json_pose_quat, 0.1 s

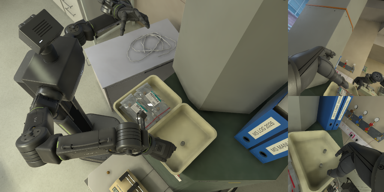R 599 -314 1508, 4 25 -97, 99 -17 0, 32, tips 12 9 105, 13 70 106, 6 37 63, -9 34 55, -18 32 50. L 423 64 1654, 30 -95 -10, -87 -23 -43, 81, tips 13 10 103, 18 -89 104, 3 -89 105, -11 -90 102, -24 -88 86. Camera 564 -501 2224, -8 45 -89, 99 17 0
{"right": {"position": [0.599, -0.314, 1.508], "rotation": [0.083, -0.759, -0.638, -0.095], "gripper": 0.032, "thumb": [0.012, 0.009, 0.105], "index": [0.013, 0.070, 0.106], "middle": [0.006, 0.037, 0.063], "ring": [-0.009, 0.034, 0.055], "little": [-0.018, 0.032, 0.050]}, "left": {"position": [0.423, 0.064, 1.654], "rotation": [0.266, 0.484, -0.561, 0.617], "gripper": 0.081, "thumb": [0.013, 0.010, 0.103], "index": [0.018, -0.089, 0.104], "middle": [0.003, -0.089, 0.105], "ring": [-0.011, -0.090, 0.102], "little": [-0.024, -0.088, 0.086]}}

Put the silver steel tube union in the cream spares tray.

{"right": {"position": [0.593, -0.354, 1.532], "rotation": [0.120, -0.751, -0.634, -0.137], "gripper": 0.033, "thumb": [0.013, 0.007, 0.105], "middle": [0.005, 0.037, 0.063], "little": [-0.017, 0.033, 0.049]}, "left": {"position": [0.423, 0.063, 1.654]}}
